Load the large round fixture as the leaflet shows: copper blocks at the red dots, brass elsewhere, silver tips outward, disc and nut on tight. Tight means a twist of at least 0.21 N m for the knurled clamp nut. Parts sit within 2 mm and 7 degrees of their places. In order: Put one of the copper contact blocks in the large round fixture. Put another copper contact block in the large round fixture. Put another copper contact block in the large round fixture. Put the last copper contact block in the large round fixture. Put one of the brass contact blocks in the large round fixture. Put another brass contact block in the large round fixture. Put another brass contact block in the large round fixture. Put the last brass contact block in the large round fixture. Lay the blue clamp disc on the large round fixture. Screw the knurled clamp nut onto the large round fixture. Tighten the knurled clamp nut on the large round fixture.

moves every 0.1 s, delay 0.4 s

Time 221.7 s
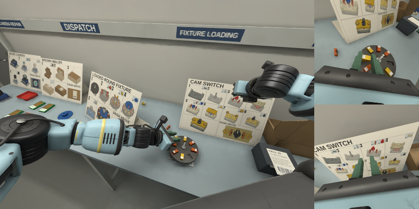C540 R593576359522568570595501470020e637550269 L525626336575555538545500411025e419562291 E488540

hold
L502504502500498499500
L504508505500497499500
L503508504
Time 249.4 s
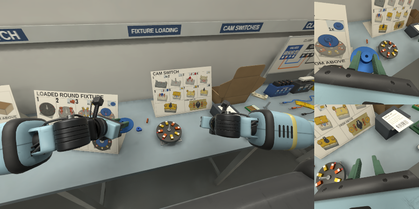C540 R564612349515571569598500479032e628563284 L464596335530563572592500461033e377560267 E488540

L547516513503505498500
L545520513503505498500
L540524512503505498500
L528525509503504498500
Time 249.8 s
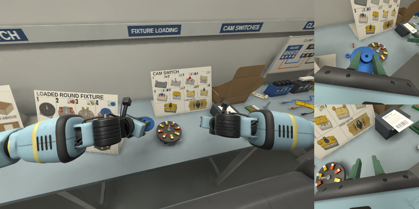C540 R564612349515571569598500479032e628563284 L487601340537560571588500453033e393565280 E488540

L515523505
L505514502501501499500
hold
L499500500
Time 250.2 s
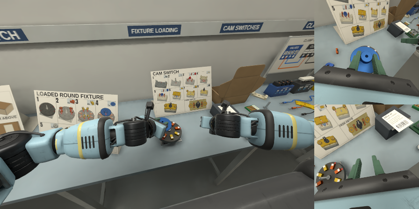C540 R564612349515571569598500479032e628563284 L507609346544556570584500446033e409573286 E488540

hold
L500500501
L503502507
L507505513
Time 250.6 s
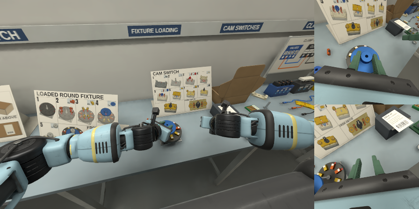C540 R564612349515571569598500479032e628563284 L511616347547554570583500445033e413577285 E488540

L509506515
L509505514499500500500
L505504509
L501504503
L500505500
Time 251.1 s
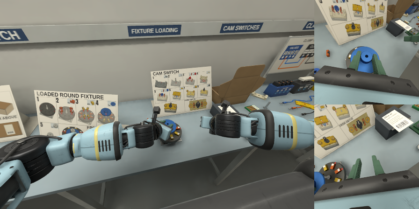C540 R564612349515571569598500479032e628563284 L512617350547555570583500445033e415577286 E488540

L500504500
L500504500
L500505500
hold
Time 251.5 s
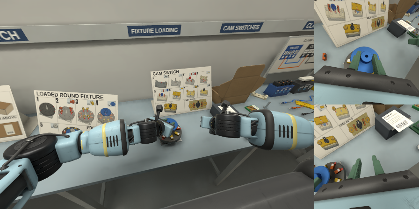C540 R564612349515571569598500479032e628563284 L515620354546555569583500445033e419577287 E488540

hold
hold
L500506500
L500511500
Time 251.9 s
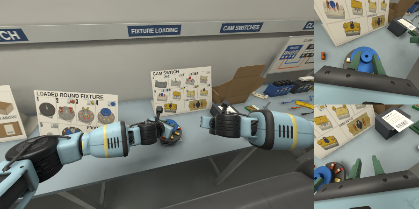C540 R564612349515571569598500479032e628563284 L515622354547555569583499444033e419579287 E488540

L500513500
L500511499
L500510499
L500507500
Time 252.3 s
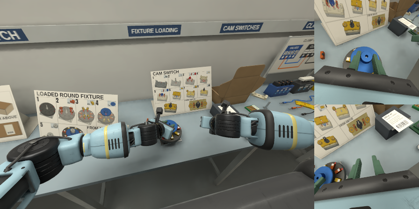C540 R564612349515571569598500479032e628562284 L515624354546555569583500444033e419579287 E488540

hold
L500501500
hold
hold
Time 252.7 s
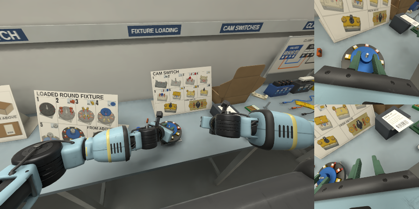C540 R564612349515571569598500479032e628563284 L515629354546555569583499445033e420582285 E488540

L499501500500500500510
L499501500500500500509
L500500500
hold
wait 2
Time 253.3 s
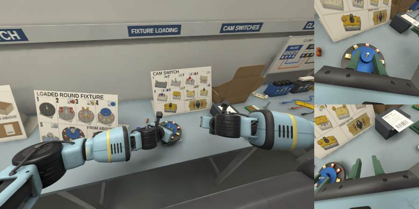C540 R564612349515571569598500479032e628563284 L515629354547555569583499445043e420583285 E488540

R515500498495499501530 L500493500
R530500496490498502500 L499487498
R541501496487499502500 L496484489499501502500
R546506497485499503500 L492487477497502502500
R546509499484499503500 L487493467498502501500
R545512500483499503500 L484500459499501501500
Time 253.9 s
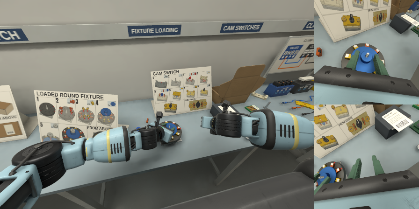C540 R567612349514573567598500480035e630561282 L515628353547555569583499444042e420582285 E488540

R544515501483499503500 L485505456500500500500
R545516501484500503500 L486508456501499499500
R545518500484500502500 L487511456501498499500
R544519499484500502500 L488511457
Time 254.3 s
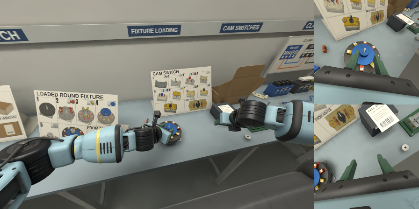C540 R586614348509586550598500482062e637554269 L511622345547557567582500443042e413579285 E488540

R544521497483499502500 L491509464
R543521495484499502500 L493506473499500501500
R535519495487499502500 L496503485
R525514496491500501500
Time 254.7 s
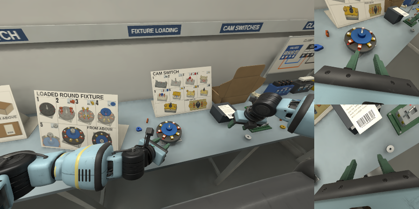C540 R606621348505596527598500482062e639553266 L505625325546557568583500444042e404586278 E488540

R513507498495500500500
R504502499
hold
hold
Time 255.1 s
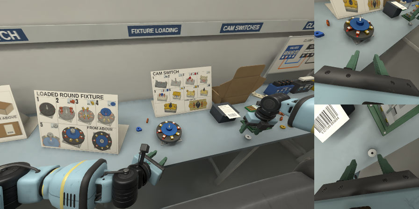C540 R624630346500600504599500483062e637556270 L501628313546558568583500444042e400590273 E488540

R501504501501500500484
R502510502e499499503
R501517502501500500500
R500519502
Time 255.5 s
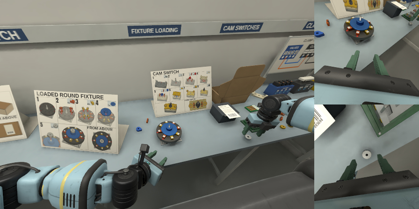C540 R627632345500600500599500483062e636556272 L502628313546558568583500444042e400590273 E488540

R500517500
R500512500
R500506500
hold
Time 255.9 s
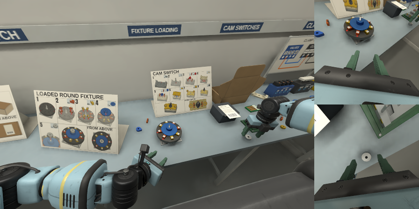C540 R628636345500600501599500483062e636556272 L502628312546558568583500444042e400590273 E488540

hold
R500500500500500500460
R500500500500500500460
R500500500500500500467
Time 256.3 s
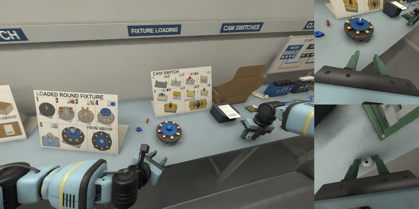C540 R628642345500600501599500484046e635558274 L502628312546558568583500444042e400590273 E488540

hold
hold
hold
R500493501
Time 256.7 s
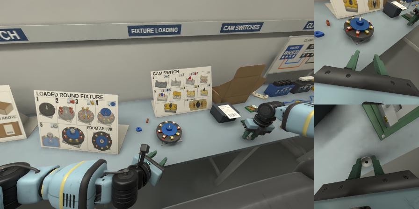C540 R628642345500600501599500484030e635558274 L502628312546558568583500444042e400590273 E488540

R498486501
R488483505502497500500
R476484510503493500500
R463485514503492500500
R455487516503493500500
R452488514503494500500
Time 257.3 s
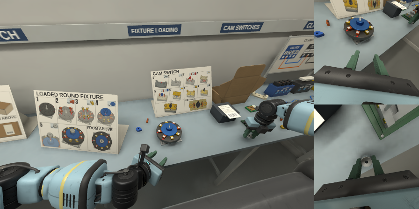C540 R627638346500600502599500484030e635557273 L502628312546558568583500444042e400590273 E488540

R452488512502496500500
R452487508501497500500e487500520
R451487506500498500500
R451487503499499500500
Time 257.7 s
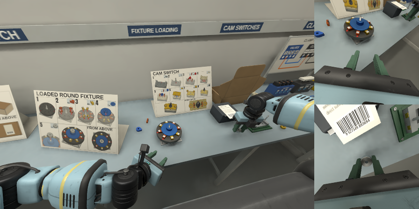C540 R610632352500600506600500495030e633557276 L502628312546558568583500444042e400590273 E488540

R451488500498500500500
R451486499497501500500
R451486497497501500500
R450488496497500500500
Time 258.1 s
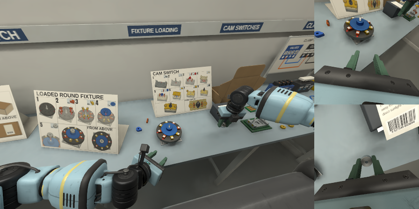C540 R589626356500600508600500499030e628558285 L502628313546558568583500444042e400590273 E488540

R450488496497500500500e474498523
R450489495497499500500e472497523
R451491495498498500500e470499522
R450494496498497500500e467502521
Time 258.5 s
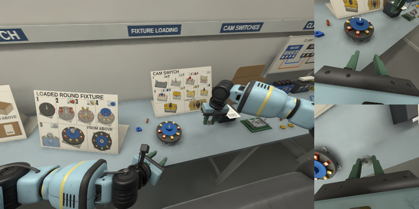C540 R567620355500600503600500498030e619560295 L502628313546558568583500444042e400590273 E488540

R449495498499495500500e464501520
R449498499500492500500
R451500499500490501500
R459501500501490501500
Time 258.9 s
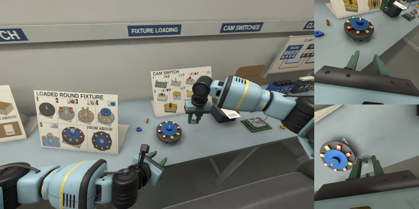C540 R544616353500600500600500500030e607559305 L502628312546558568583500444042e400590273 E488540

R470502500502491501500
R484501500
hold
R500500500500500500500
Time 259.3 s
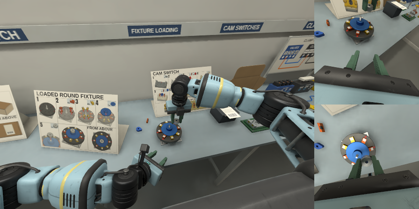C540 R522615353500600499599500513030e590560314 L502628313546558568583500444042e400590273 E488540

hold
R500500500
hold
R500502500
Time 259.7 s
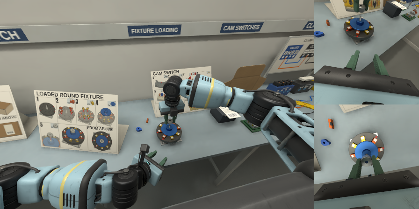C540 R516616353500600500598500519030e584561316 L502628313546558568583500444042e400590273 E488540

R500507500
R500509499
R500507499
R500505500
R500505500
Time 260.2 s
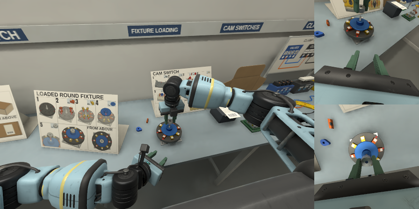C540 R516616353500600500598500519030e584561316 L502628313546558568583500444042e400590273 E488540

R500505500
R500505500
R500506500
R500506500
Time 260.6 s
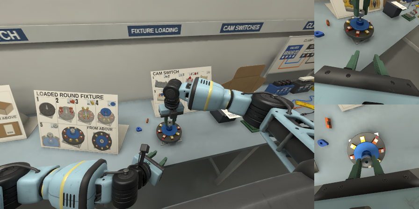C540 R516620353500600500598500519030e584563315 L502628313546558568583500444042e400590273 E488540

R500503500
R500501501
hold
hold
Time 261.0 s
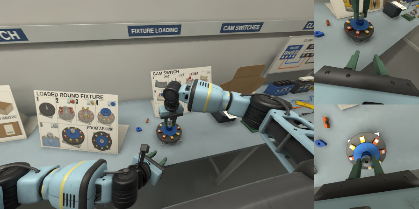C540 R516622353500600500598500519030e583564315 L502628313546558568583500444042e400590273 E488540

R500501501501522500500e501499500
R500501501501543500500
R500501501501550500500
R500501501501552500500
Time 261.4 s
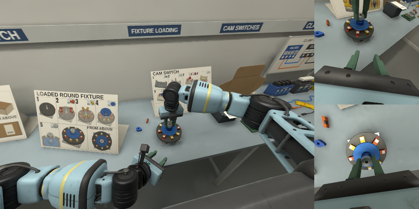C540 R516623353500600500598500519030e583564315 L502628313546558568583500444042e400590273 E488540

R500501501500552500500e500503499
R500501501500552499500
R500501501501552499500
R500501501500551500500
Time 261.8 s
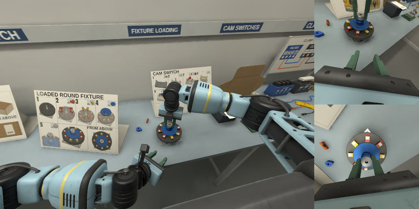C540 R516623353500600501591501460030e584565315 L502628313546558568583500444042e400590273 E488540

R500501501500551500500e500503499
R500501501500552499500
R500501501500552499500
R500500501500551500500
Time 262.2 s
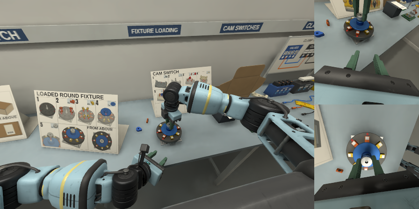C540 R516623353500600501536501407030e583567315 L502628313546558568583500444042e400590273 E488540

R500500500500551500500
R500500500501551500500e500503499
R500500500500551500500
R500500500500551499500
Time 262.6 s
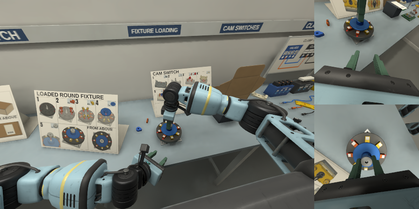C540 R516623353500600501459500409030e583569314 L502628313546558568583500444042e400590273 E488540

R500500500500551499500
R500500500500551500500e499505499
R500500500500551500500
R500500500500551499500
